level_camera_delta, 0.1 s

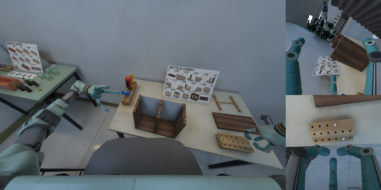R 615 573 155, -1 100 0, 71 0 -71, 19, tips 0 -18 133, 15 9 133, -16 9 133. L -195 446 376, 94 0 -33, -29 50 -81, 142, tips 0 82 146, 71 -41 146, -71 -41 147. Base. Head 0 49. Camera 728, 0 75 66, 100 0 0

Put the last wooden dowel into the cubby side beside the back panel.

R538530491500495499499t500500500i499500500m500501500 L500500500500500500500t500500500i500500500m500500500 B500500500
